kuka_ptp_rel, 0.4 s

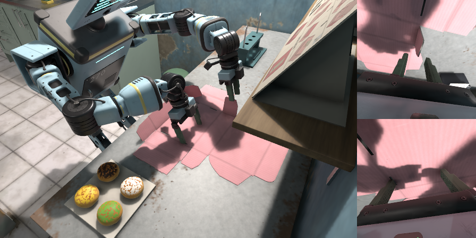R joints 120 21 -86 87 68 -84 68, 627 -77 17, 36 -1 -93, 3 100 1, 110. L joints 136 8 -100 47 96 -80 36, 720 104 107, 28 -1 -96, 4 100 0, 40. Torso joints 319. Camera 940 -627 657, -41 61 -67, 85 53 -3

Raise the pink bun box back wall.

R: GRIP(110.0)
L: PTP_REL {A1 -4.48, A2 -3.06, A3 0.09, A4 -5.51, A5 -2.36, A6 3.62, A7 -1.88}
L: GRIP(0.0)
